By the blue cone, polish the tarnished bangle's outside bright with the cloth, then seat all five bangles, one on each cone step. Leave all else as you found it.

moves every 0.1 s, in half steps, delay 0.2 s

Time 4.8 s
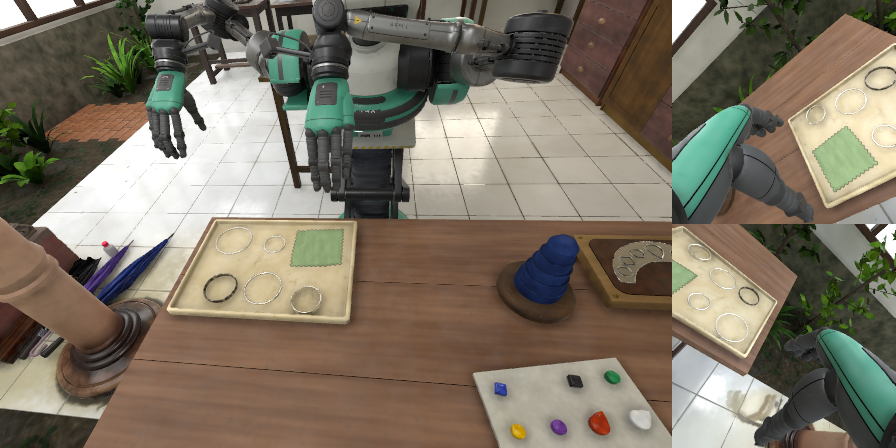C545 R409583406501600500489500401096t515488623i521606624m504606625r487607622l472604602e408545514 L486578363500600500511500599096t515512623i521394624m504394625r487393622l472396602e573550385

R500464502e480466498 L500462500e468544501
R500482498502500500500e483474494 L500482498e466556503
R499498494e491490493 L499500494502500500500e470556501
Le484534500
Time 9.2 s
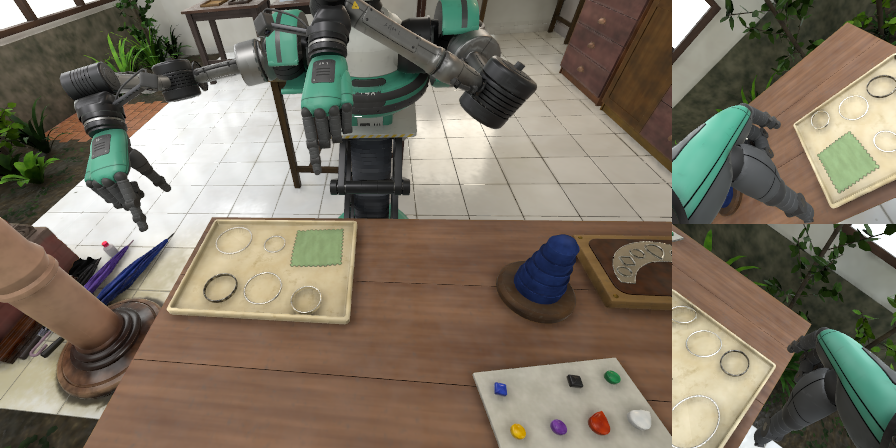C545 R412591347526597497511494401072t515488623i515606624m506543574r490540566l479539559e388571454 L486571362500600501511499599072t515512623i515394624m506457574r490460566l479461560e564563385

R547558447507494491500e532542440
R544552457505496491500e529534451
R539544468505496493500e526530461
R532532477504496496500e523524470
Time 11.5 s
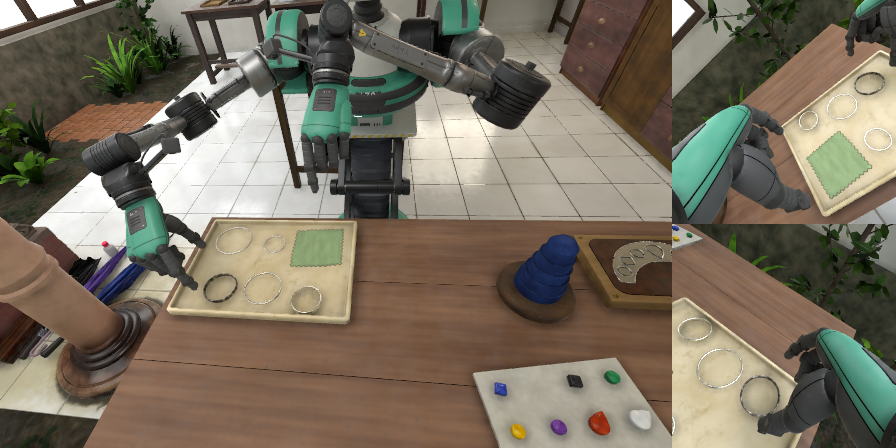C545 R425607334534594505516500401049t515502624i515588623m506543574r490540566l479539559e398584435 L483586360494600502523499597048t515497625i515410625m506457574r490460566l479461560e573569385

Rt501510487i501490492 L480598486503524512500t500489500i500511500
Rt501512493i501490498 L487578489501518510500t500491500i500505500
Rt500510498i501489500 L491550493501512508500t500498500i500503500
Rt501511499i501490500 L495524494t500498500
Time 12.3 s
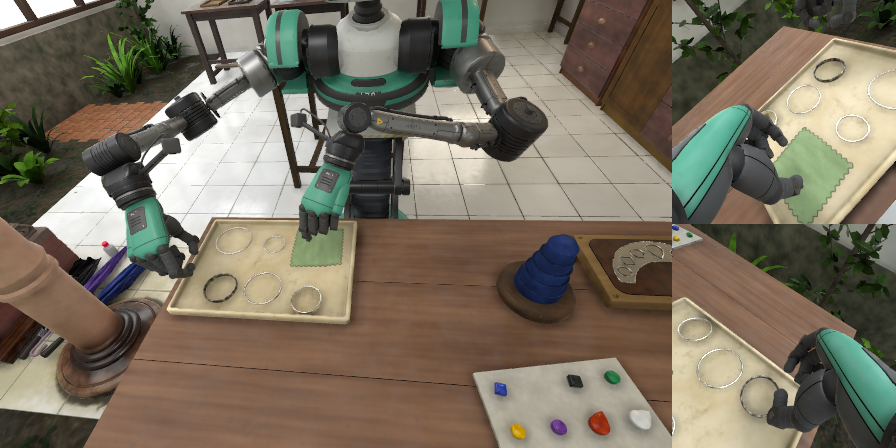C545 R425607333534594505516500401010t518529606i518564608m506543574r490540566l479539559e398584435 L478612356484598508543500590024t515481625i516427625m506457574r490460566l479461560e578585389

Rt500499500i500499500m500501500r499500500l499500500 Lr500500501l500500501
Rt500501499i500499500l500500501
Rt501508498i501496498m500500499r500500498l500500499 Lt500501500i499499500
Rt500502500i500501500m500500501r501500500l501500500
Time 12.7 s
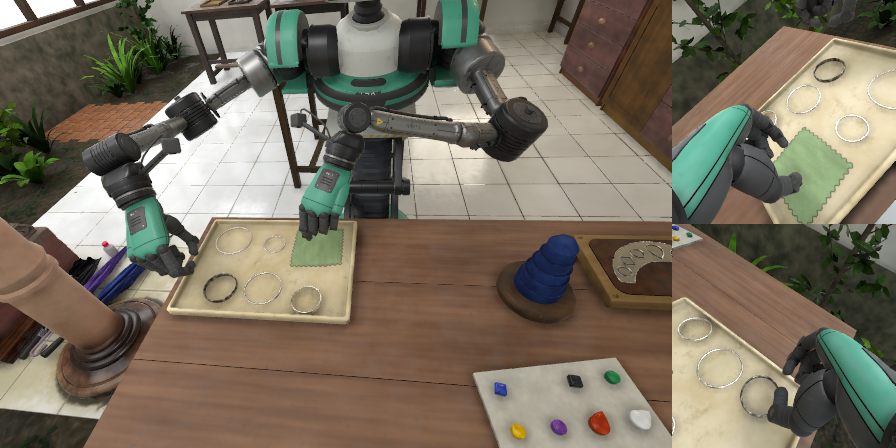C545 R425607333534594505516500401008t518529606i518561607m506543574r490540566l478539559e398584435 L478612356484598508543500590022t515479625i516427625m506457574r490460566l479461560e579585389

Rt500501501i499502501m500500501
Rr500500501l500500501
hold
L500504500
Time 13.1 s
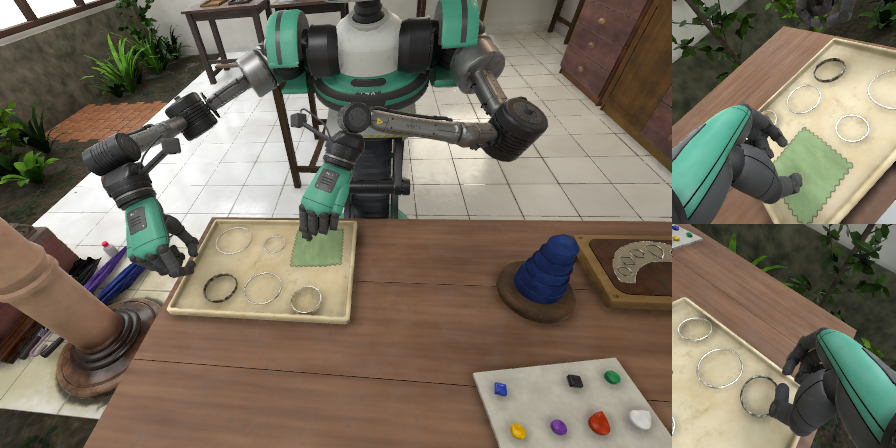C545 R425607333534594505516500401005t518532606i518561608m506544574r491540566l479539559e398584435 L478612356484598508543500591023t515479625i515427625m506457574r490460566l479461560e579585389

L498518500
L498532500
L496542500
L496538498
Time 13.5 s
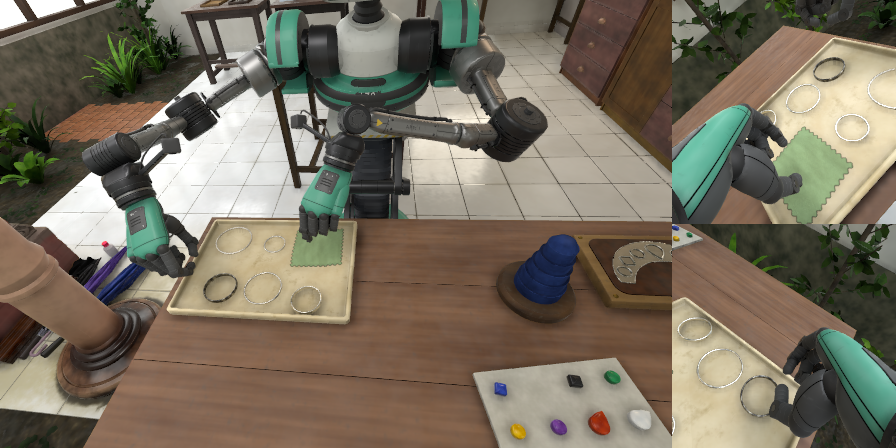C545 R425607333534594505516500401005t518532607i518562608m506544574r490540566l478539560e398584435 L478615356484598508543500591023t515480625i515427625m506457574r490460566l479461560e578586389

L498528500
L500514500
hold
hold
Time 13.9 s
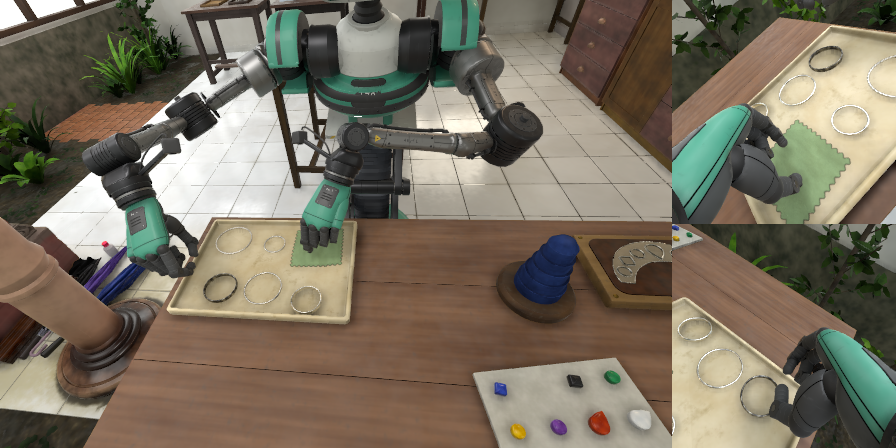C545 R425607333534594506516500401005t518532607i518562608m506544574r490540566l478539560e398584435 L477622356484598508543500590023t515480625i515427625m506457574r490460566l479461560e579589390

hold
L500502500
L500506500
L500510502
L500512502
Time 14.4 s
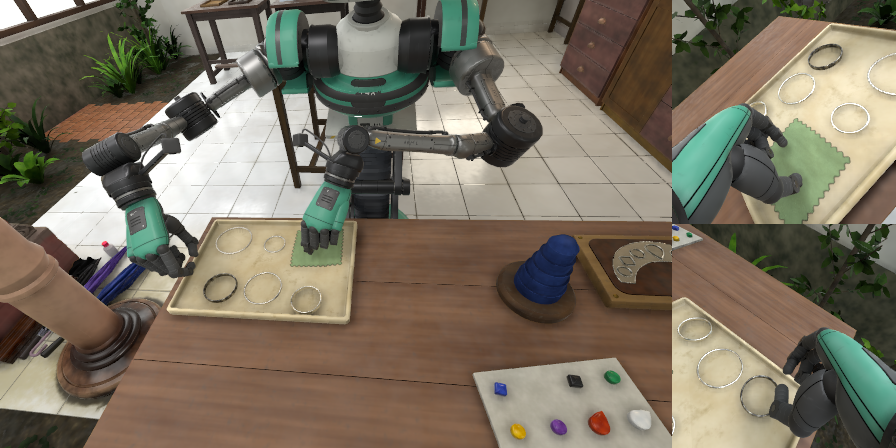C545 R425607333534594505516500401005t518532607i518562608m506544574r490540566l478539560e398584435 L477623355484598508543500591023t515480625i515427625m506457574r490460566l479461560e579590391

L500512500
L500512500
L500510500
L500510502
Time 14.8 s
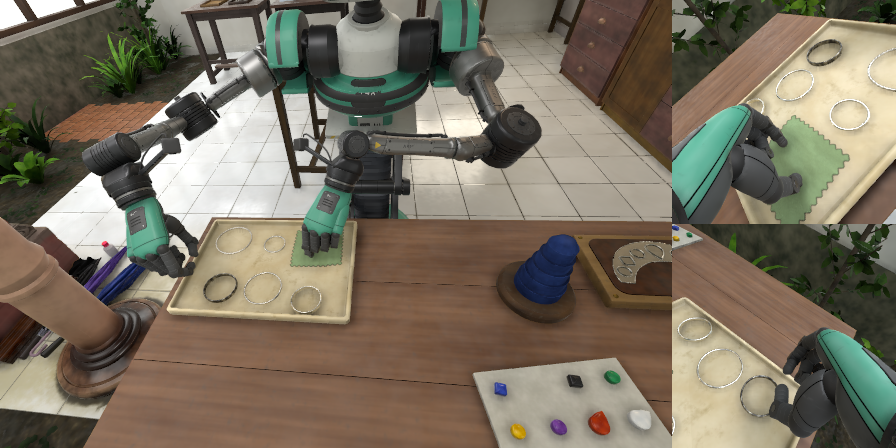C545 R425607333534594505516500401005t518532607i518562608m506544574r490540566l478539560e398584435 L477625355484598508542500591023t515480625i515427625m506457574r490460566l479461560e579591391

L500500500
hold
L500500500
hold
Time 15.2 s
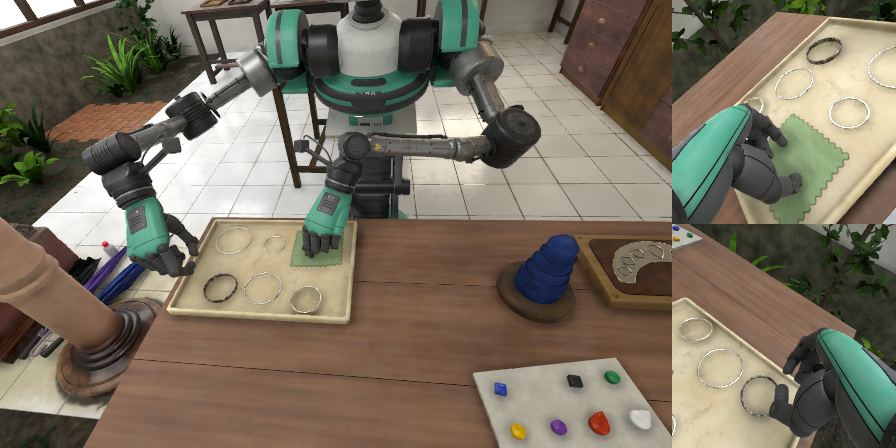C545 R425607333534594505516500401005t518532607i518562608m506544574r490540566l478539560e398584435 L477625355484598508542500591023t515480625i515427625m506457574r490460566l479461560e579591391

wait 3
L500502500
hold
L500504500
hold
hold
Lt500495500i500505500
hold
Lt500494500i500505500
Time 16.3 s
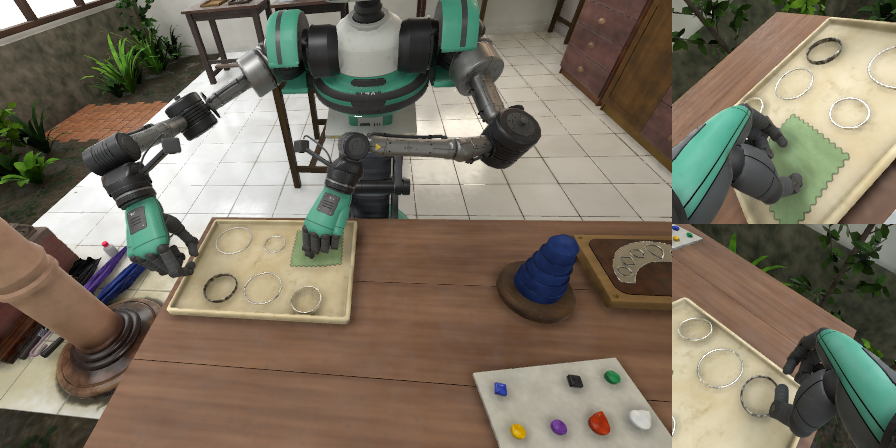C545 R425607334534594505516500401005t518532607i518562608m506544574r490540566l478539560e398584435 L477626355484598508543500591022t515479625i515427625m506457574r490460566l479461560e579591391

L500506500t500494500i500505500
Lt499494500i500505500
Lt499494500i500506500
Lt499493499i500506500
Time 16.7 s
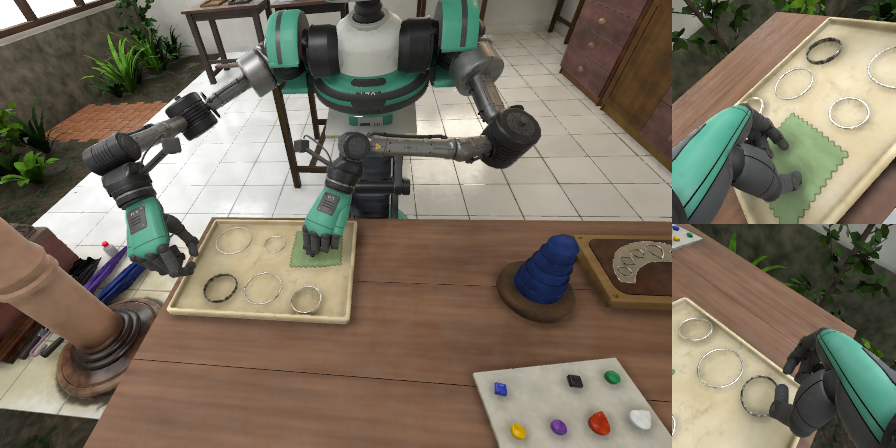C545 R426607334534594505516500401005t518532607i518562608m506544574r490540566l478539560e398584435 L477625356484598508543500590016t515476625i515433626m506457574r490460566l479461560e579591391

Lt500492499i501506500
Li501506500
Lt500494500i501506500
Lt499494500i500506500
